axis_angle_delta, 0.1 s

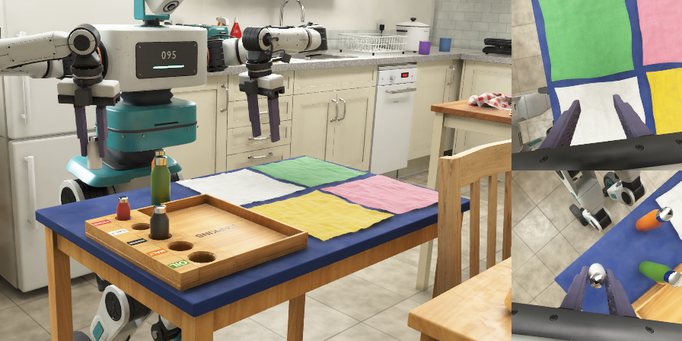R 284 -307 132, -9 10 -99, 75 66 0, 32. L 383 153 134, 1 17 -98, 100 -2 0, 64. Base. Camera 1566 -1006 480, -70 67 -26, 68 73 3

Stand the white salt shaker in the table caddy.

right position: 1.0 -0.1 0.4; rotation: 0.00 -0.01 1.00 2.3; gripper: 2.6
left position: 0.0 0.0 0.0
base: 0.0 0.0 0.0
